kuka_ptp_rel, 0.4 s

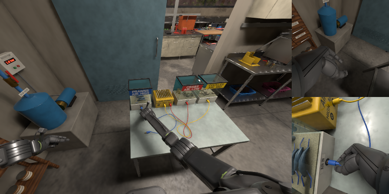R joints 32 0 -33 60 -4 -55 161, 658 -45 38, 76 49 -41, 0 -64 -76, 5, tips 12 25 104, 13 51 105, 5 36 62, -8 34 55, -18 33 50. L joints -17 101 -25 117 31 -25 143, 426 404 143, 31 -56 -77, -54 -77 34, 15, tips 13 -20 104, 13 -59 105, 5 -36 62, -8 -34 56, -18 -33 50. Torso joints 858. Base. Camera 136 -8 683, 72 -10 -68, -13 -99 0

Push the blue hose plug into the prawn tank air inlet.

R: PTP_REL {A1 0.17, A2 -0.07, A3 0.04, A4 -0.30, A5 0.04, A6 0.11, A7 -0.05}
R: GRIP(0.0)
R: SET_thumb({thumb_x 0.5, thumb_y 4.1, thumb_z 0.0})
R: SET_index({index_x 1.2, index_y -4.7, index_z 0.7})
L: GRIP(15.1)
